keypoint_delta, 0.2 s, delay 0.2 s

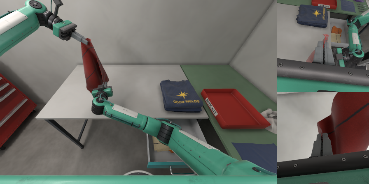R -223 446 519, -12 14 98, -99 9 -13, 2. L -269 187 552, 84 54 -7, -8 0 -100, 2. Base. Head 0 45. Camera 1469, 0 71 70, 100 0 0

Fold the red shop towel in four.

R508496498491504498500504499 L497501497501499497501499506 B500500500 E500500
